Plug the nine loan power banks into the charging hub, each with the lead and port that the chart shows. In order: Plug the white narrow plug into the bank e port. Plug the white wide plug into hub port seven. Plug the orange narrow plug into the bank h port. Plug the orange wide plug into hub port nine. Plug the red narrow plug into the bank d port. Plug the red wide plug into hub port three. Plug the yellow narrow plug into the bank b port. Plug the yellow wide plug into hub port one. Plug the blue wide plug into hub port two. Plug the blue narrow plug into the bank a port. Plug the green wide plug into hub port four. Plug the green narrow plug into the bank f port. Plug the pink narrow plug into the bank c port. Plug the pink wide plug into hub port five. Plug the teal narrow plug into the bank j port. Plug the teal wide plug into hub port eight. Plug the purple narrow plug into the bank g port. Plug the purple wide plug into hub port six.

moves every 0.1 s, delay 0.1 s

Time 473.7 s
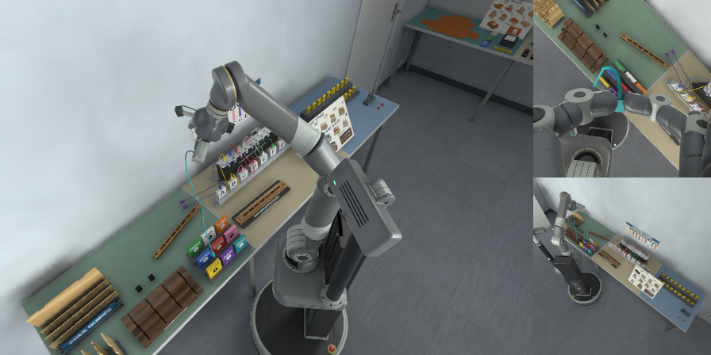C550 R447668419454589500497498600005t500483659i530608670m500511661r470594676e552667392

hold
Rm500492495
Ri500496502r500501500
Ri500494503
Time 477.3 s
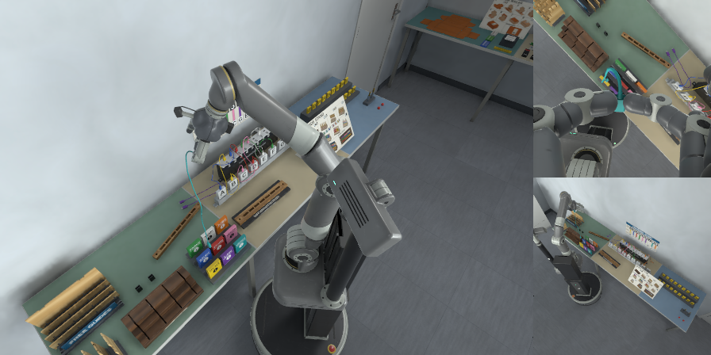C550 R447668419455589500496498600005t500483659i530595676m500511661r470595677e552667392

hold
hold
hold
hold
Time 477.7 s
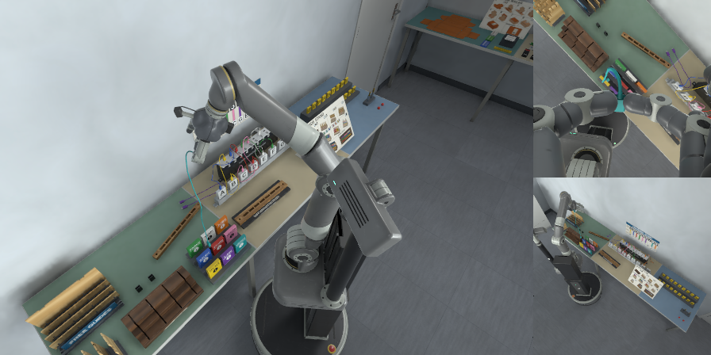C550 R447668419455589500496498600005t500483659i530595676m500511661r470595677e552667392

hold
hold
B497500502
B490500505
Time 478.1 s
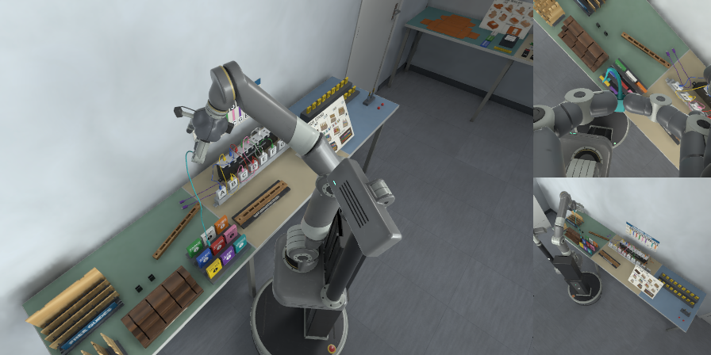C550 R447668419455589500496498600005t500483659i530595676m500511661r470595677e552667392

B481500509
B472500514
B464499518
B457499522
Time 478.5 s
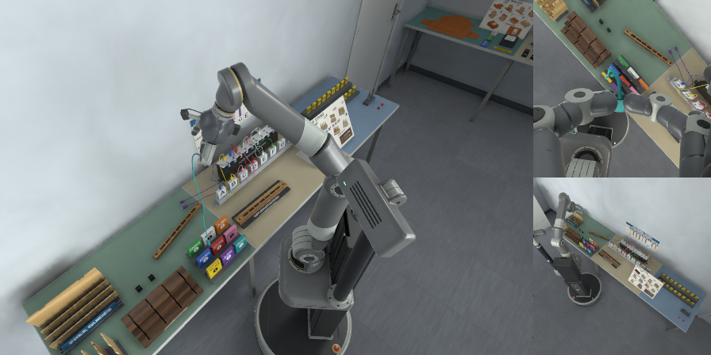C550 R454668416455589499493498600005t500483659i530595676m500511661r470595677e559667392

B450499524
B444499527
B439498530
B435498533
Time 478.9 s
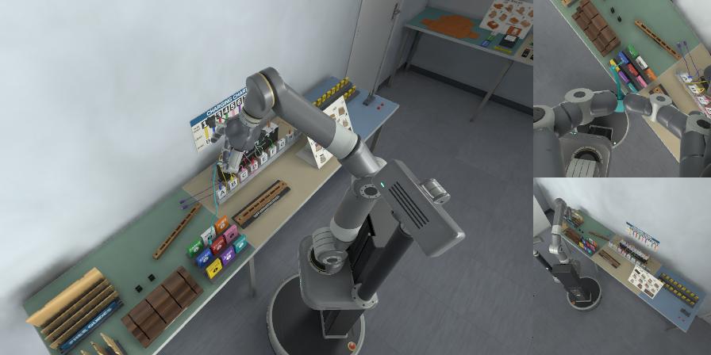C550 R474668408455589496486498599005t500483659i530595676m500511661r470595677e580667392

B433498533
B431498533
B431498534
B432498533
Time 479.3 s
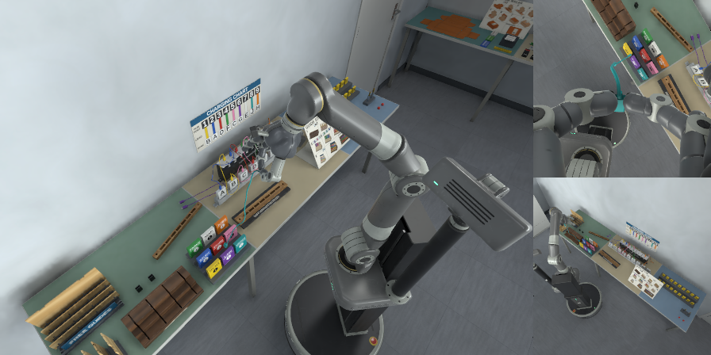C550 R502668399456589491476498597005t500483659i530595676m500511661r470595677e609667394

B434498532
R499500500 B438498531
B443498529
B448499525
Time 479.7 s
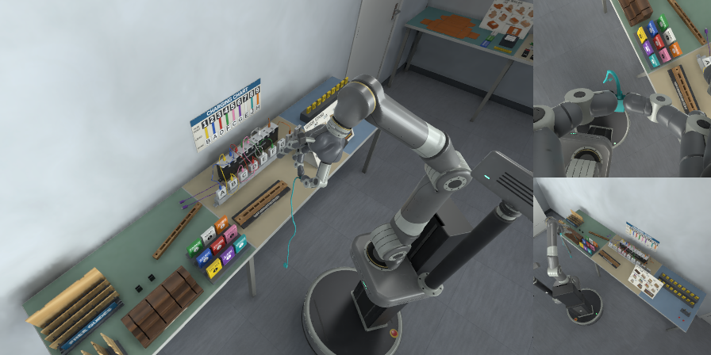C550 R531668393457589487466498594005t500483659i530595676m500511661r470595677e638667399

B454499521
B462499519
R499500501 B470499515
B479499510
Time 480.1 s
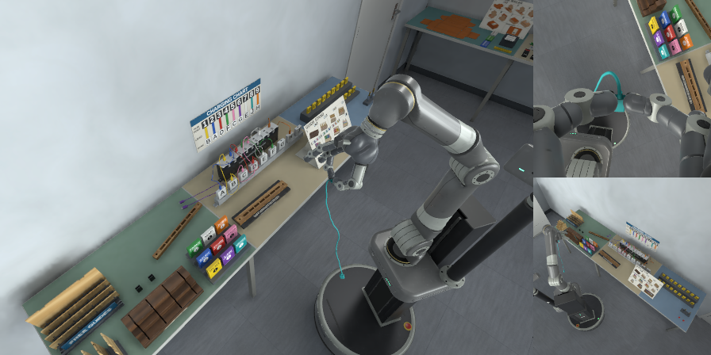C550 R551667391458589484460498592005t500483659i530595676m500511661r470595677e657667404

R498501500 B487500505
B497500499
B507500486
B516499470
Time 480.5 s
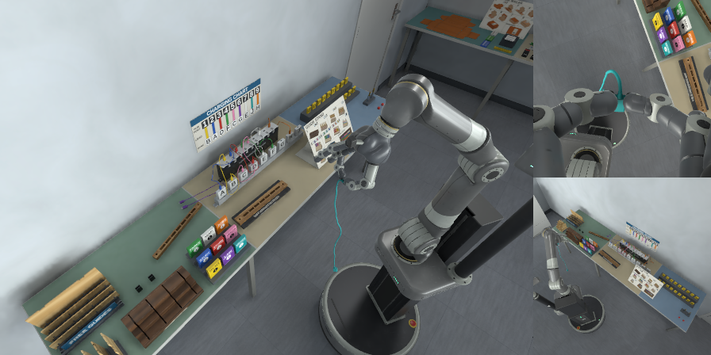C550 R557667391458589483458498591005t500483659i530595676m500511661r470595677e663667406

B521499457
R498500502 B522499456
B517499465
B509500482
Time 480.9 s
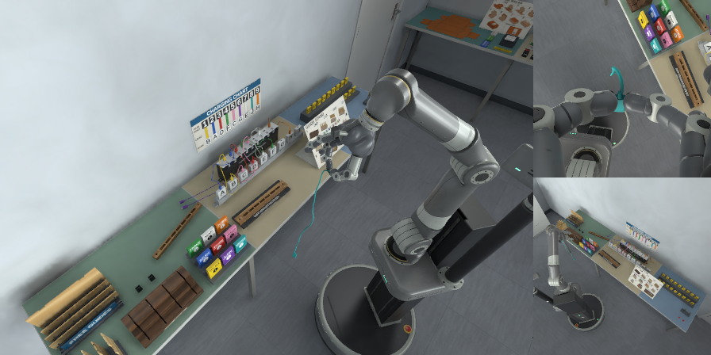C550 R548668402456589488469498595005t500483659i530595676m500511661r470595677e656667404

R503499498
B501500499
B502500496
B503500493
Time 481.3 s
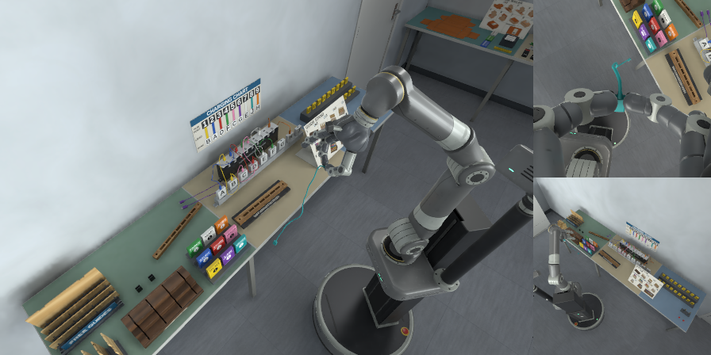C550 R546667404456589489472498596005t500483659i530595676m500511661r470595677e653667403

B503500492
B504500491
B505500490
B505500488
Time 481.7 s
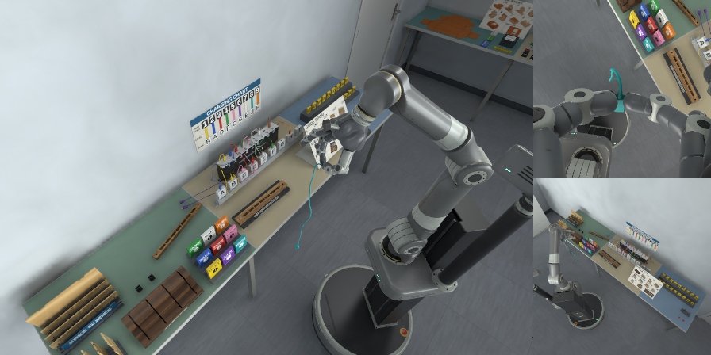C550 R545667406456589490474498597005t500483659i530595676m500511661r470595677e652667403

B506500487
B506500486
B507500486
B507500485
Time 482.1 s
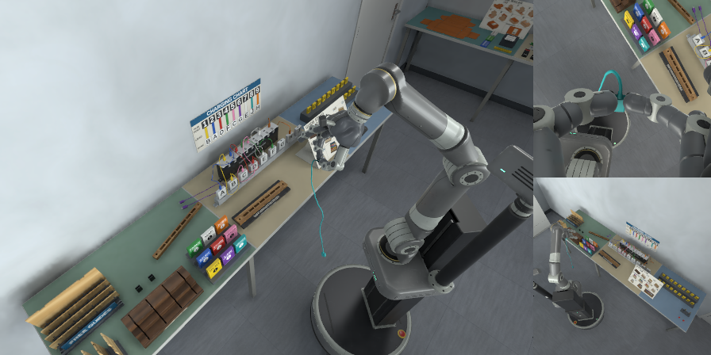C550 R542668410455589492478498598005t500483659i530595676m500511661r470595677e649667403

B508500484
B508499483
B508499483
B508499483
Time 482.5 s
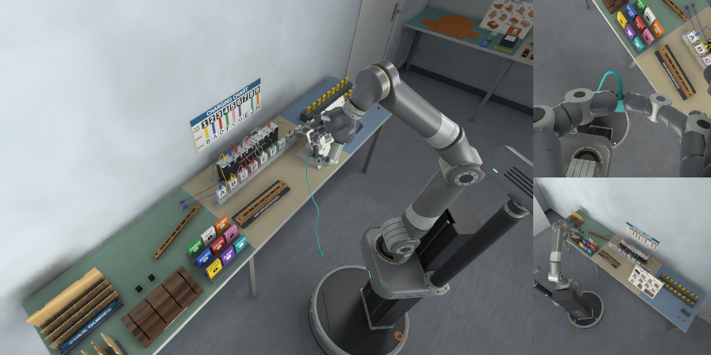C550 R539668415455589494483498599005t500483659i530595676m500511661r470595677e646667403

B508499483
B508499483
B508500484
B508500484
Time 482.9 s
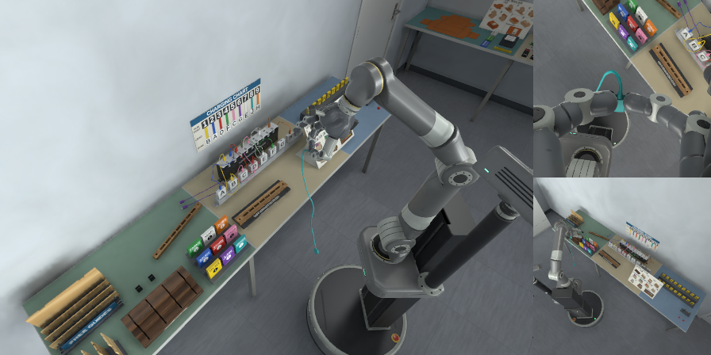C550 R537668421455589497488498599005t500483659i530595676m500511661r470595677e643667402

B508500484
B507500485
B507500486
B506500487
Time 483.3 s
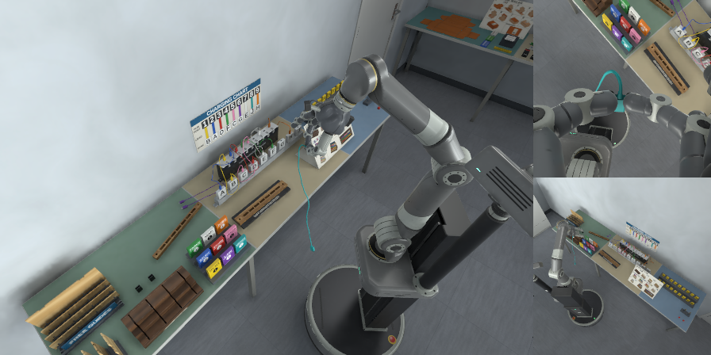C550 R534668426455589499493498600005t500483659i530595676m500511661r470595677e639667403

B506500488
B505500489
B504500491
B503500492
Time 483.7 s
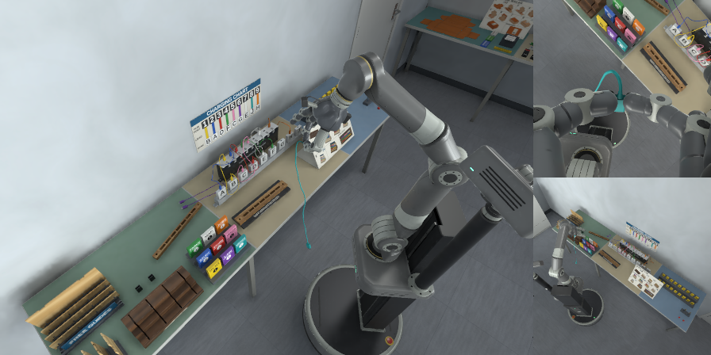C550 R533668430455589501497498600005t500483659i530595676m500511661r470595677e637667403

B503500493
B502500495
B501500497
hold
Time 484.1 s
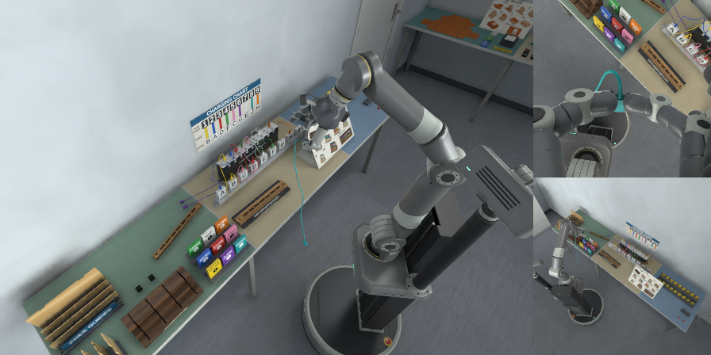C550 R532668432455589501499498600005t500483659i530595676m500511661r470595677e636667403

hold
B501500499
hold
B501500498
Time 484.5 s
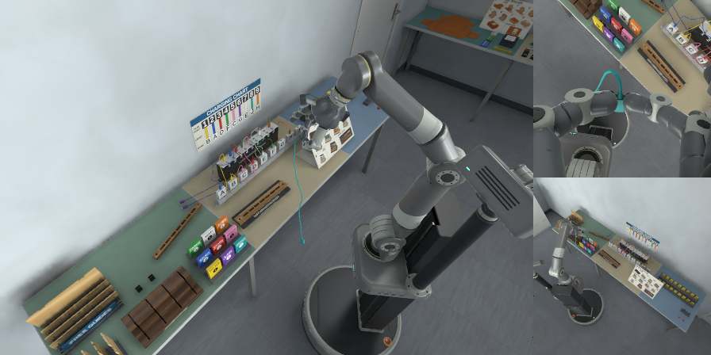C550 R532668433455589502499498600005t500483659i530595676m500511661r470595677e636667403

B501500498
B502500497
B502500496
B502500495
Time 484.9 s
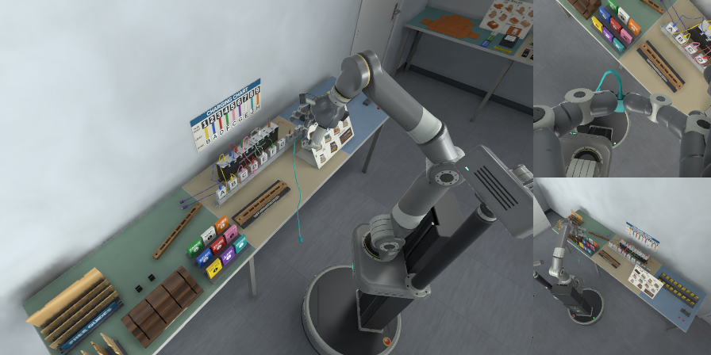C550 R532667433455589502500498600005t500483659i530595676m500511661r470595677e635667403

B502500495
B502500495
B503500494
B503500494
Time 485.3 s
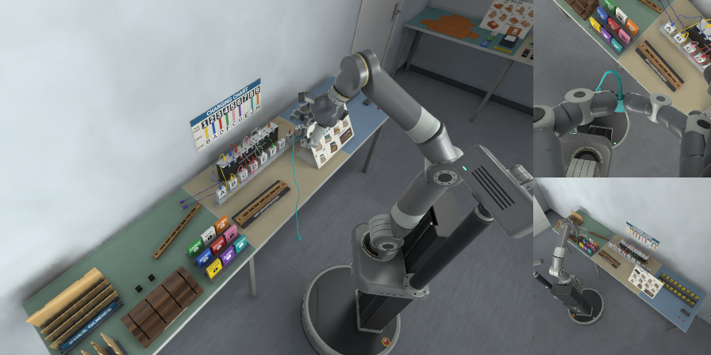C550 R531668435455589503501498600005t500483659i530595676m500511661r470595677e634667403

B503500493
B503500493
B504500493
B504500493
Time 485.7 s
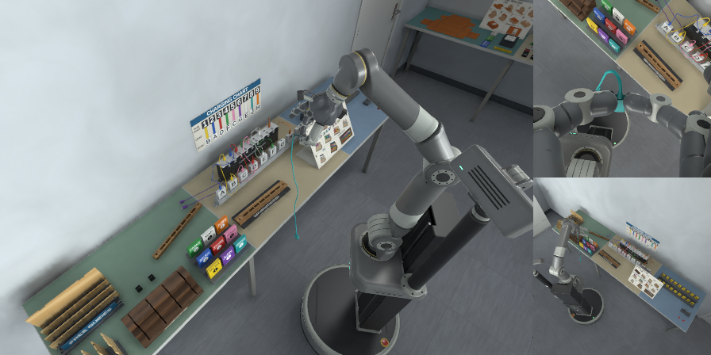C550 R531668437455589504503498600005t500483659i530595676m500511661r470595677e633667403

B504500492
B504500491
B504500491
B504500492
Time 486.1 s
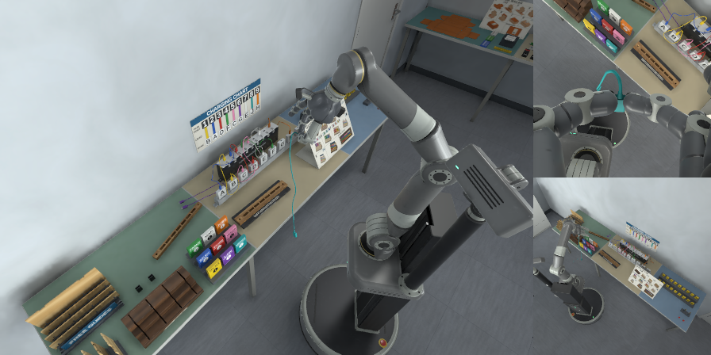C550 R530668440455589505506498600005t500483659i530595676m500511661r470595677e631667403

B504500492
B504500491
B504500491
B504500491
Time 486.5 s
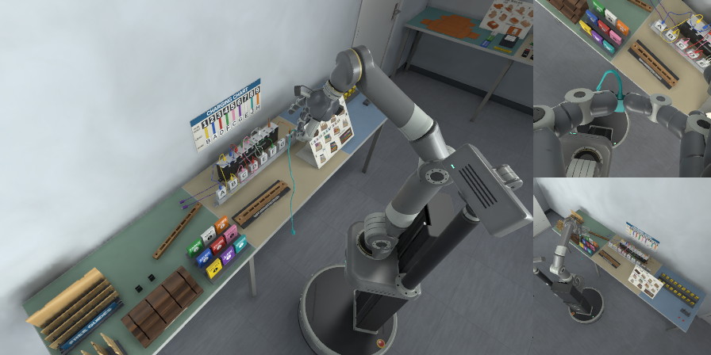C550 R529668443455589506508498600005t500483659i530595676m500511661r470595677e629667404

B504500491
B504500491
B504500491
B504500491
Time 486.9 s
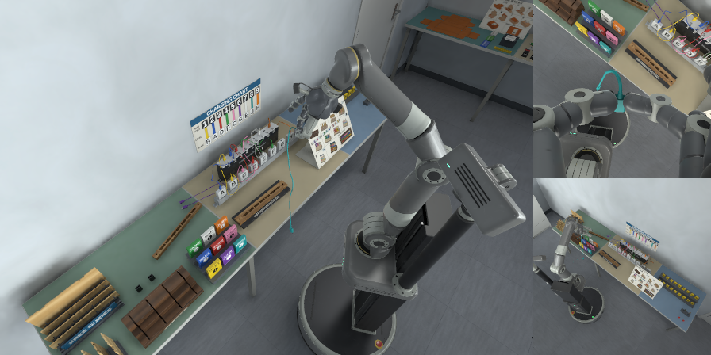C550 R529668446455589507511498599005t500483659i530595676m500511661r470595677e628667404

B504500492
B504500492
B504500492
B504500493
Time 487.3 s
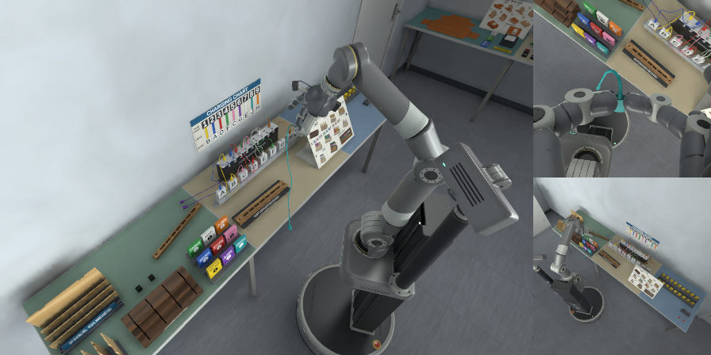C550 R528668449455589508514498599005t500483659i530595676m500511661r470595677e626667405

B503500493
B503500493
B503500494
B503500494
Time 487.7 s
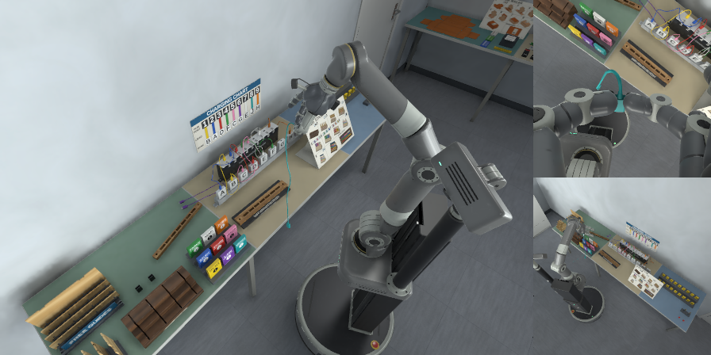C550 R528668452456589509516498599005t500483659i530595676m500511661r470595677e625667405

B503500494
B502500495
B502500496
B502500496
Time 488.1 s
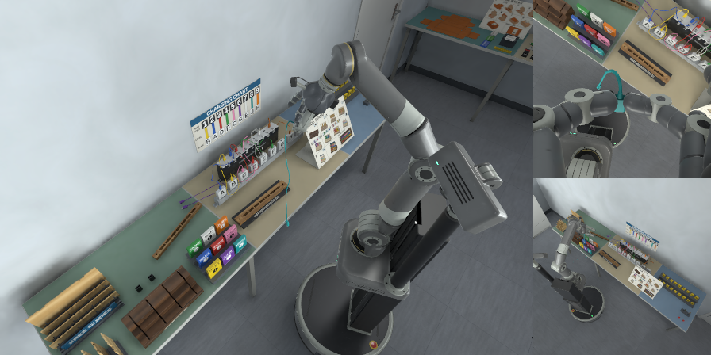C550 R527668454456589510517498598005t500483659i530595676m500511661r470595677e624667405

B502500497
B501500497
hold
B501500498
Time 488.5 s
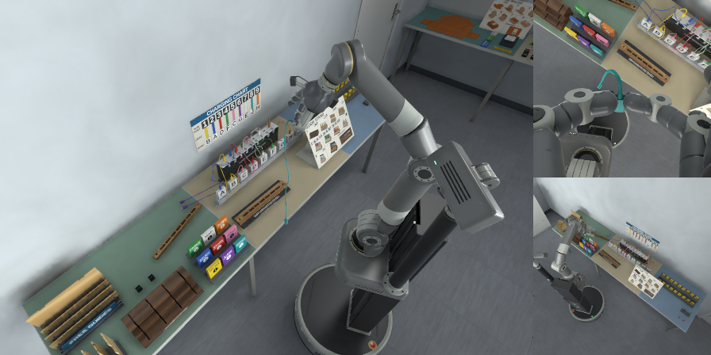C550 R527668455456589510518498598005t500483659i530595676m500511661r470595677e623667405

hold
B501500499
Rm500492496 B504500491
B512499474
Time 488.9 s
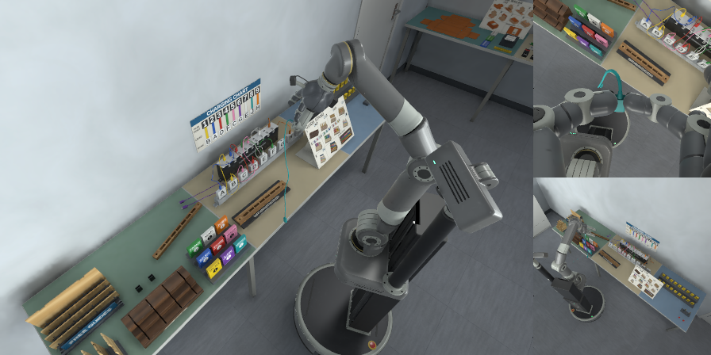C550 R527668455456589511519498598005t500483659i530595676m500511661r470595677e623667406

R499501502 B520499457
B526498446
R499500502 B530498440
R501499501 B530498440
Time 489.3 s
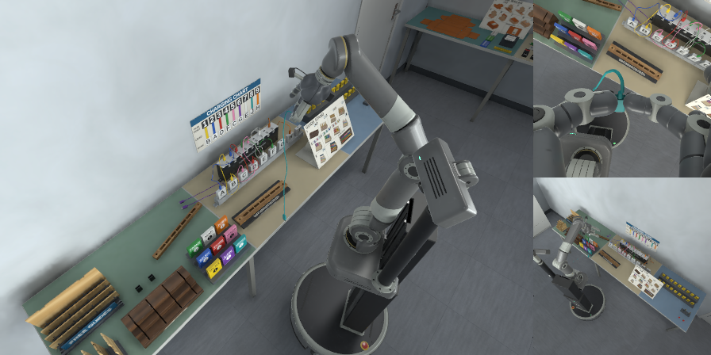C550 R527668469458589516531498595005t500483659i530595676m500511661r470595677e616667408

B526498447
B520499458
B513499474
R501499498
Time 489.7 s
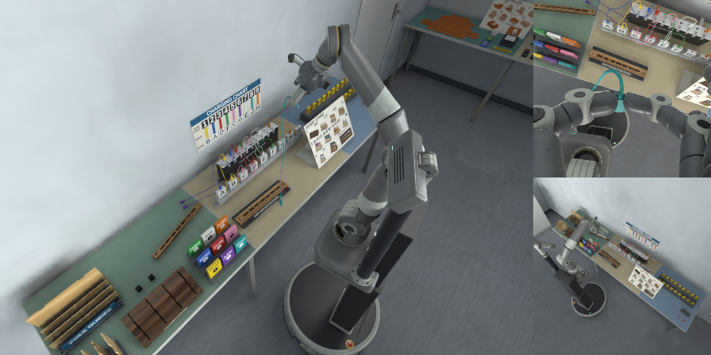C550 R528668489461589522546498589005t500483659i530595676m500511661r470595677e606667414

R500499498 B501500497
B500500497
B502500495
B503500493
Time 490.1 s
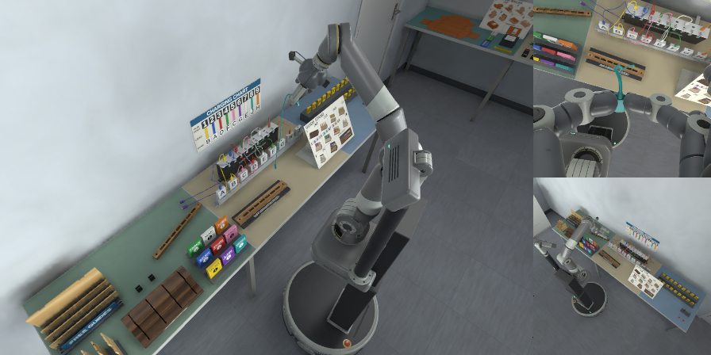C550 R529667490461589523547498588005t500483659i530595676m500511661r470595677e605667414

B504500492
B504500490
B505499489
R500500500 B505499488
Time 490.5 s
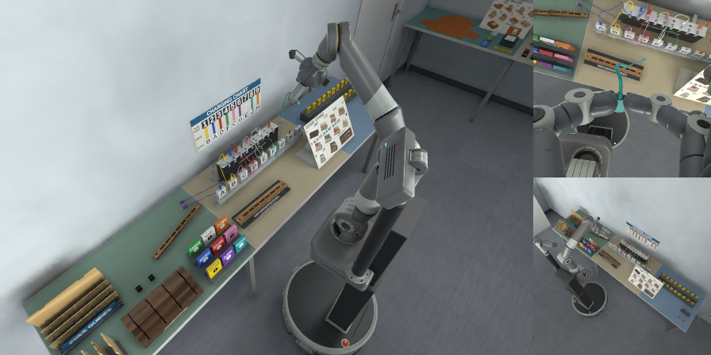C550 R529668493462589524549498587005t500483659i530595676m500511661r470595677e603667415

B506499488
B507499486
B507499485
B507499485
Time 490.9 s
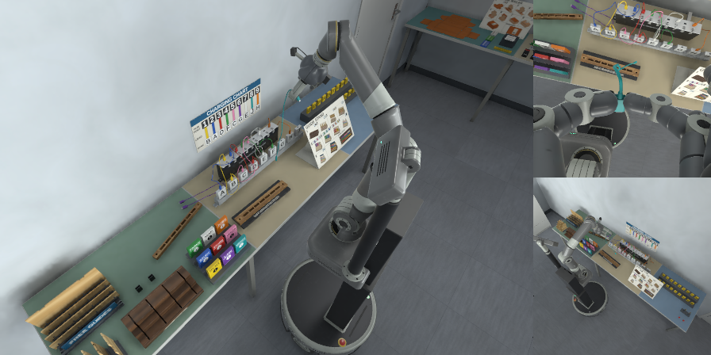C550 R530667498463589526553498585005t500483659i530595676m500511661r470595677e601667417

B508499485
B508499484
B508499484
B508499483
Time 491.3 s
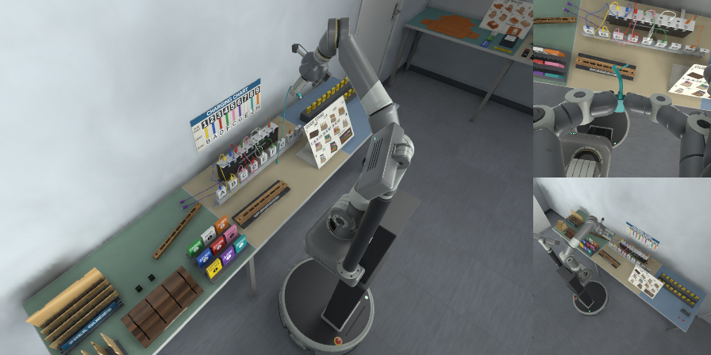C550 R532668503464589528557498582005t500483659i530595676m500511661r470595677e599667419

B508499483
B508499483
B508499484
B508499485
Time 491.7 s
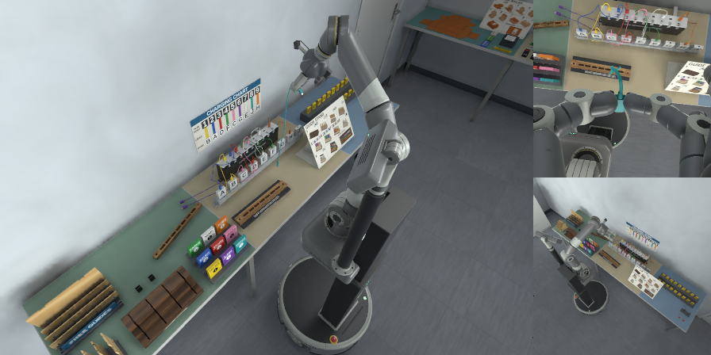C550 R534668509466589529562498579005t500483659i530595676m500511661r470595677e596667421

B508499485
B507499486
B506500487
B506500487
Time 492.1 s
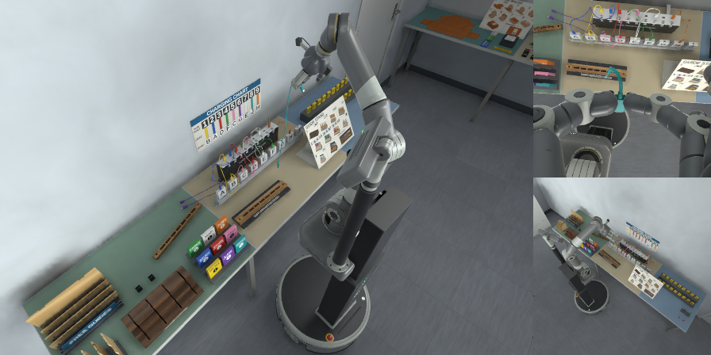C550 R536668514467589531565498576005t500483659i530595676m500511661r470595677e594667424

B505500488
B504500490
B504500491
B504500492
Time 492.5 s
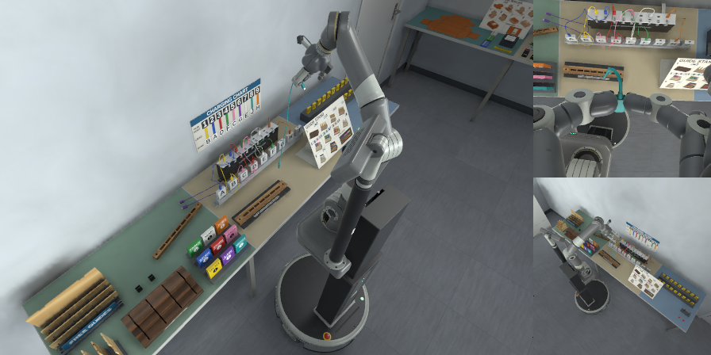C550 R537668518468589532568498574005t500483659i530595676m500511661r470595677e592667425

B503500494
B501500496
B500500497
hold
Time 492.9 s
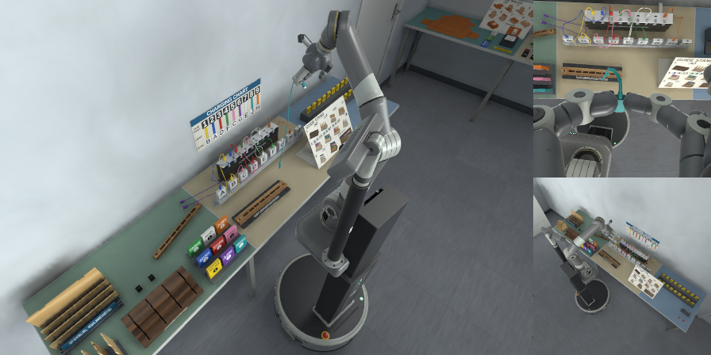C550 R538668520469589533569498573005t500483659i530595676m500511661r470595677e592667426

hold
B501500498
hold
B501500498
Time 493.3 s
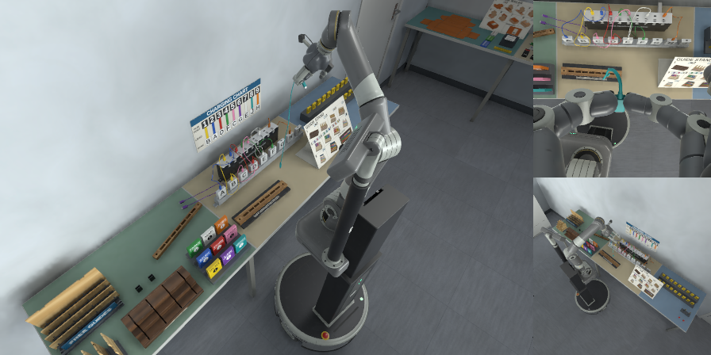C550 R539668520469589533569498572005t500483659i530595676m500511661r470595677e592667426

B501500497
B502500496
B502500496
B502500496
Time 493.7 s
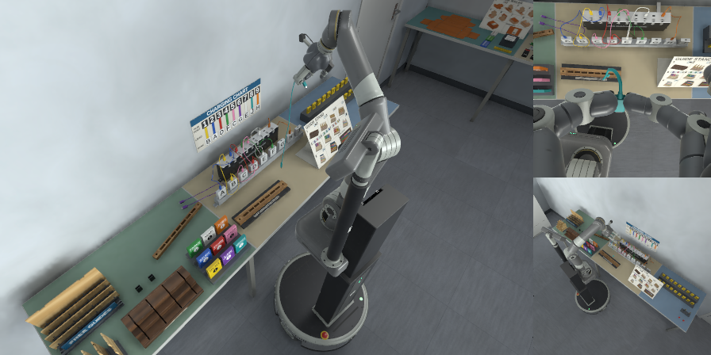C550 R539668521469589533570498571005t500483659i530595676m500511661r470595677e591667427

B502500495
B503500494
B503500494
B503500494
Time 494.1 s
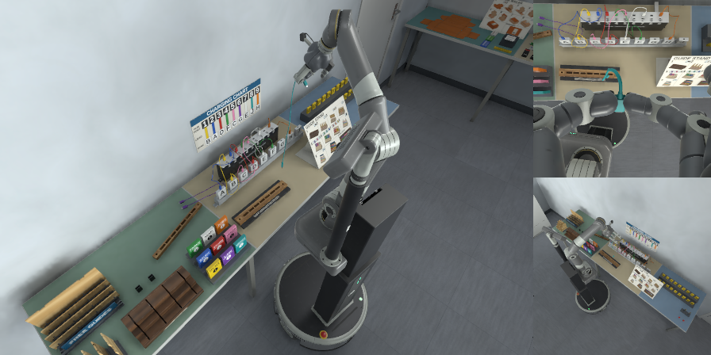C550 R540668522470589534571498570005t500483659i530595676m500511661r470595677e591667428

B503500494
B504500493
B504500492
B504500492
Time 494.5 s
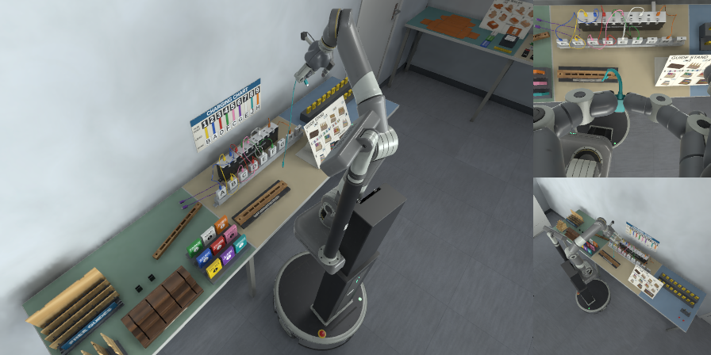C550 R541668525470589534572498569005t500483659i530595676m500511661r470595677e590667429

B503500492
B504500492
B504500492
B504500492
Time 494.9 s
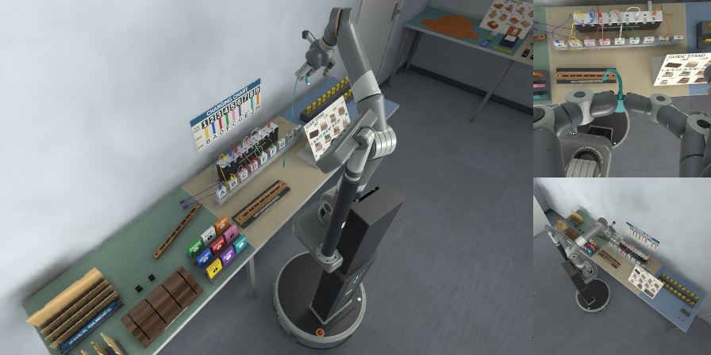C550 R543668527471589535574498567005t500483659i530595676m500511661r470595677e589667430

B504500491
B504500491
B504500491
B504500491
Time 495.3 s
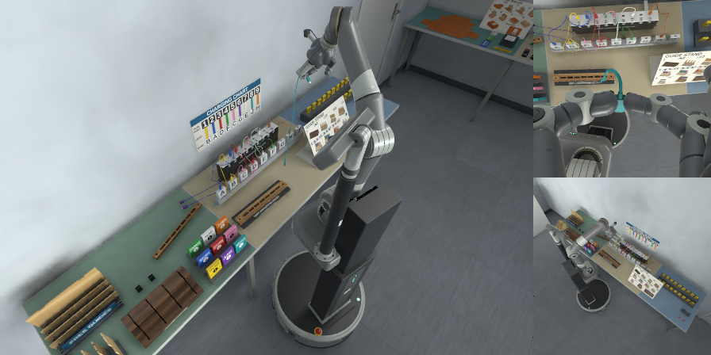C550 R544668530472589536576498565005t500483659i530595676m500511661r470595677e588667432

B504500491
B504500492
B504500492
B504500491
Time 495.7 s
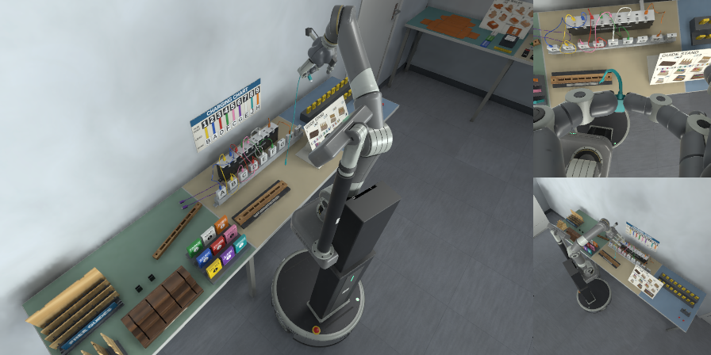C550 R546668532473589536578498563005t500483659i530595676m500511661r470595677e587667433

B504500491
B504500492
B504500493
B504500493
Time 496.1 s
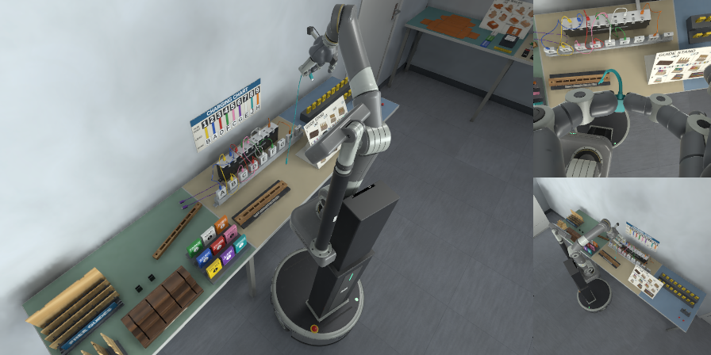C550 R547668535474589537579498561005t500483659i530595676m500511661r470595677e586667434

B503500493
B503500493
B503500494
B503500494
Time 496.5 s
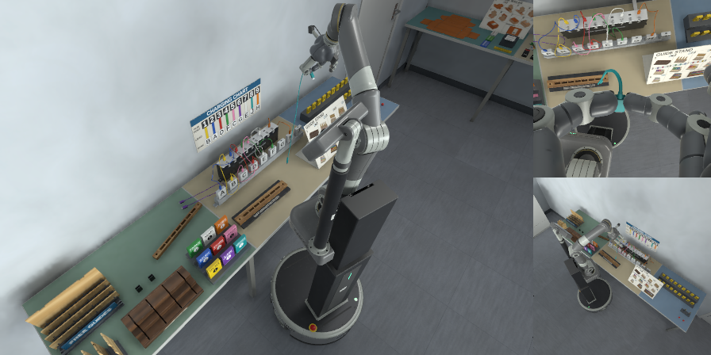C550 R549668537475589538580498559005t500483659i530595676m500511661r470595677e585667436

B502500495
B502500495
B502500495
B502500496
